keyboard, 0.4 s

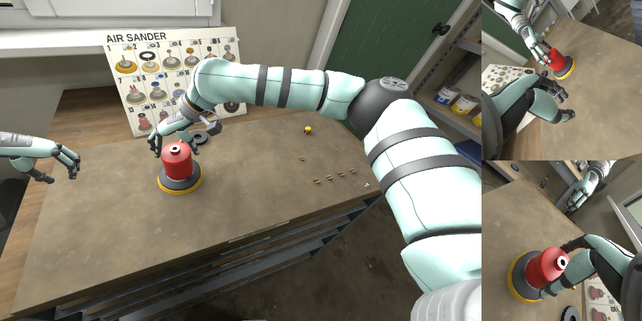R -127 360 341, 1 100 0, -100 1 -7, 81, tips 12 -8 104, 20 83 106, 6 87 105. L -340 355 249, 0 100 0, -86 0 -51, 24, tips 13 -21 105, 20 -58 105, 6 -57 105. Base. Head -21 36. Camera 475, 6 74 67, 100 -8 0

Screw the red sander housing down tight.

R> f10 q36 L> x1
